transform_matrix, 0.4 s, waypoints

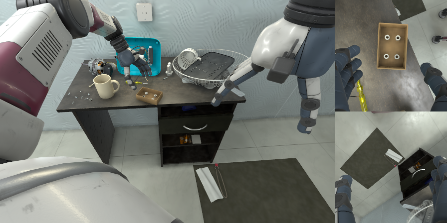R 463 25 1078, -1 0 -100, 0 100 0, 126, tips 0 -75 145, 23 74 147, 0 74 147, -23 74 147. L 647 507 849, 9 -42 -90, -98 -19 -1, 97, tips 0 59 145, 23 -57 147, 0 -57 147, -23 -57 147. Camera 192 46 1286, 58 39 -72, 56 -83 0
right matrix: -1.000 0.001 -0.014 0.463 0.001 1.000 0.001 0.025 0.014 0.001 -1.000 1.078; gripper: 0.126; thumb: 0.000 -0.075 0.145; index: 0.023 0.074 0.147; middle: 0.000 0.074 0.147; ring: -0.023 0.074 0.147
left matrix: 0.168 -0.982 0.090 0.647 -0.885 -0.191 -0.424 0.507 0.434 -0.008 -0.901 0.849; gripper: 0.097; thumb: 0.000 0.059 0.145; index: 0.023 -0.057 0.147; middle: 0.000 -0.057 0.147; ring: -0.023 -0.057 0.147

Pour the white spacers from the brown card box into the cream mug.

right matrix: -1.000 0.000 0.000 0.460 0.000 1.000 -0.001 0.024 0.000 -0.001 -1.000 1.062
left matrix: 0.163 -0.981 0.101 0.647 -0.885 -0.191 -0.424 0.507 0.435 -0.021 -0.900 0.837; gripper: 0.098
